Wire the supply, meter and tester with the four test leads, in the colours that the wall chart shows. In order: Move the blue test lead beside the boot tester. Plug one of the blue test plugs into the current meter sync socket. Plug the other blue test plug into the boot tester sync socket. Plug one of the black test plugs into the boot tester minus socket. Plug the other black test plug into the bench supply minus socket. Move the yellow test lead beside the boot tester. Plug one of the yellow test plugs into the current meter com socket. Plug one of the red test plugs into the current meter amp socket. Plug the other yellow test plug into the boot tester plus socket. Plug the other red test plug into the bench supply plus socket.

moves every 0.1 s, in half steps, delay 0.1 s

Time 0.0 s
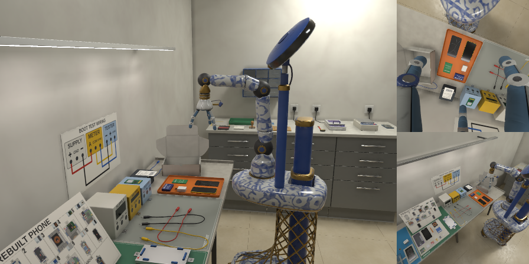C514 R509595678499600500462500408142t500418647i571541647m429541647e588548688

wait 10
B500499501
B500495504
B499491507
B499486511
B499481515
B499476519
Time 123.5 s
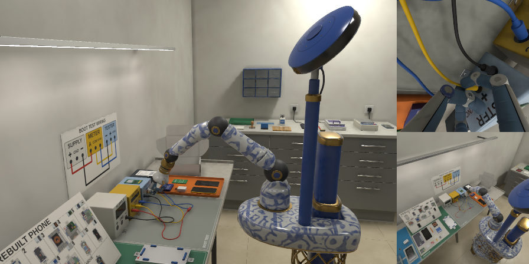C514 R436682644457590508412456517014t500528602i509499628m493498628e523581606

R476496505
R475498506i484504491m516504491
R472500507t500500499i486505495m511504496
R472500507i490504497
R476498505i489504496m511505495
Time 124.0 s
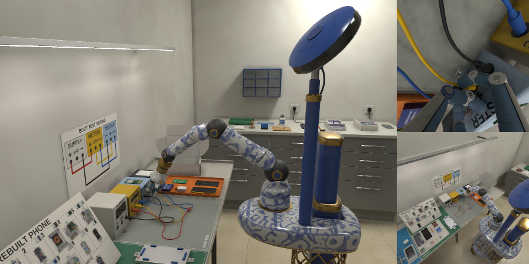C514 R433682645457590508412456517018t500528602i509493625m493492625e520584606

R482498504
R494498501
R507498498
R517500498
R521500496
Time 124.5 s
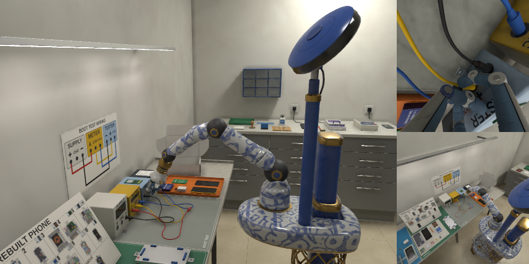C514 R433681645456590508412455517016t500528601i510495626m493494626e521583606

R515500497
Rt500500501i489499493m512499492
Rt500500499i489497492m512498491
R506498499
Rt500489513i499503504m499504504
Rt500462531i504506505m494508505
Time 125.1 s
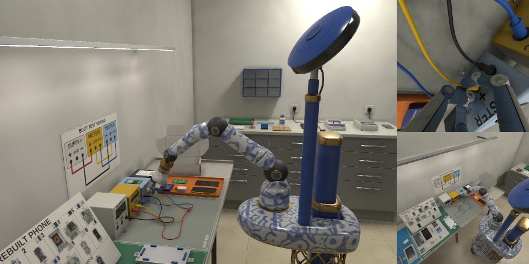C514 R435682644457590508412456517014t500528601i509500629m493500629e522581606

R507496500t500459528i508509504m489511504
R517492498500502500500i508510503m490511503
R530486493500506500500t500478508i504506500m496504500
R547476488500518500500t500484505i500501499m500500499
R557468485500534500500t500492503m502498499
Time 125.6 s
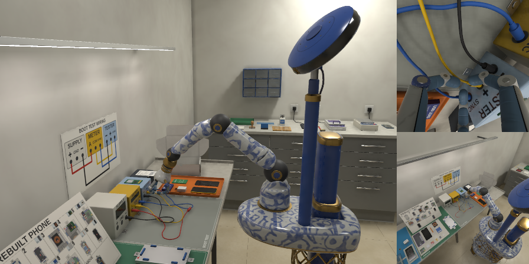C514 R440679643457590510413456520022t500483632i517511634m483511634e525578605

R563468477501548498500t500501500i499498499m502498499
R563470473501558498500
R560476468503566500500t500504499
R557480465503568500500e511514367
R552486462503570500500e506532366
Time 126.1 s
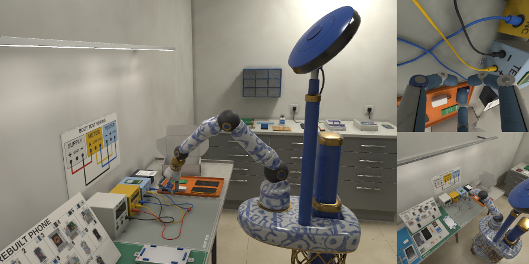C514 R457672637466590529432455559020t500482633i516509633m485509633e532570584

R549490459503570500500e505544375
R547496455503570500500e502556386
R544500453503570500500e502564398
R542504452503570500500e500566414
R543506450501568498500e501564430
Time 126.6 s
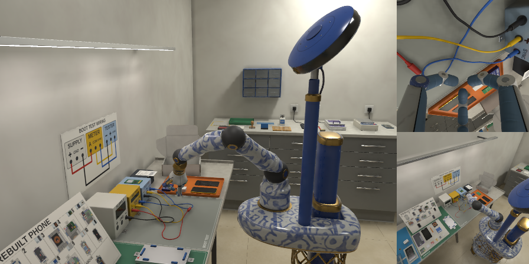C514 R471671626489589543480455587020t500482633i516509633m485509633e535580554

R544512448501566498500e501558443
R546518450501564498500
R542526454501554498500
R538536461500542500500
R524540475500524500500
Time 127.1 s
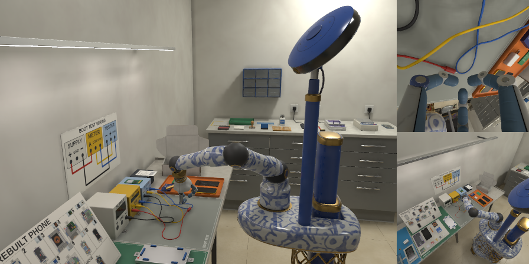C514 R483676613514589543528455585020t500482633i516509633m485509633e535594539

R510536490
R501522498
R500508500
R500500500500500500500
hold
Rt500505504
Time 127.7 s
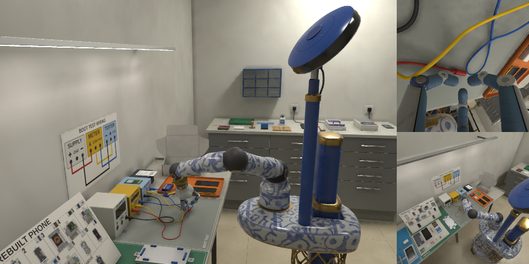C514 R486682611517589542534454582020t500482633i516509633m485509633e535599537

Rt500513504
Rt500519495
Rt500524485
Rt500523483
Rt500520481
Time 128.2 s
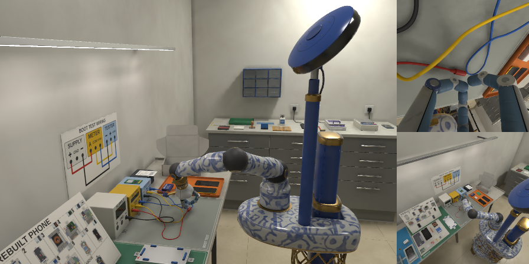C514 R485682611517589542534455582012t500506626i516509633m485509633e535599537

Rt500518480
Rt500512484
R500500500
hold
Rt500501499
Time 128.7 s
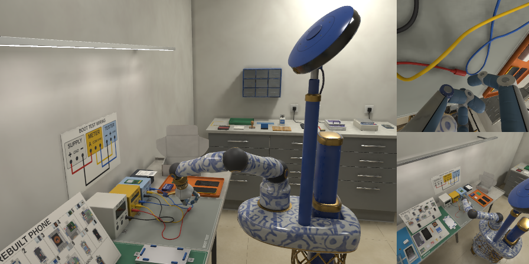C514 R485682611517589542534455582026t500528603i516509633m485509633e535599537

hold
hold
R496512492
R494524485t500500499
R492530481t500500498
R493530482
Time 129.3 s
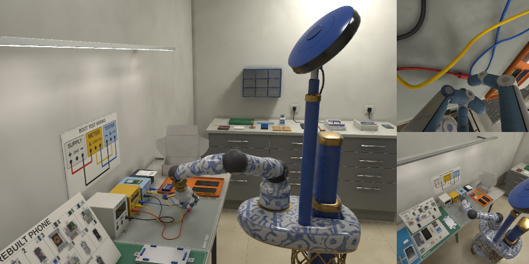C514 R484686609518589542534454582027t500528602i516509633m485509633e534600537

R496524489
R498520496t500500501
R500514500
R502508501t500500502
R502504501
